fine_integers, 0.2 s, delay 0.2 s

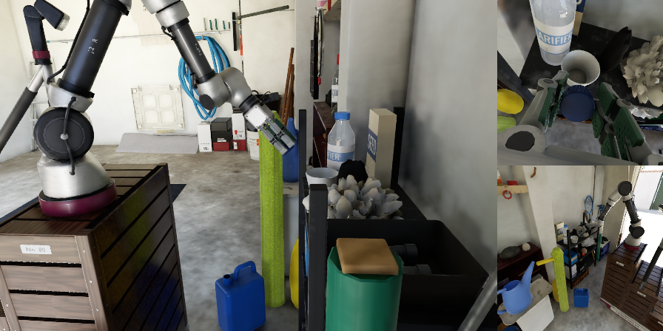R 795 169 946, 68 -7 -73, -9 -100 1, 44. Camera 811 -834 1208, -13 94 -31, 99 12 -5
79530,16919,94558,28828,-1281,11378,4367

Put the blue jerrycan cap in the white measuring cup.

83496,16792,93713,28831,-1288,11377,3794
